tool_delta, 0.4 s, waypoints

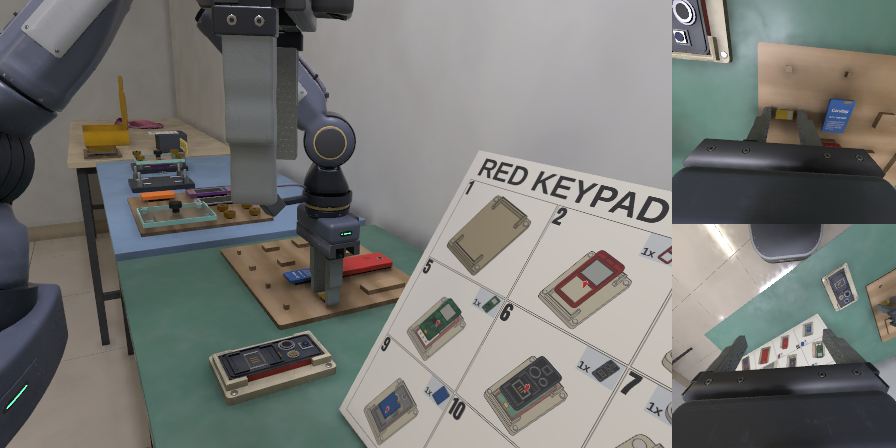R -37 49 274, 0 100 0, 0 0 100, 110. L -7 309 629, 0 100 0, -47 0 88, 37. Base. Camera 336, 1 31 95, 100 -3 0

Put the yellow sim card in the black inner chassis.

R500500500 L500500500500500501486 B500500500
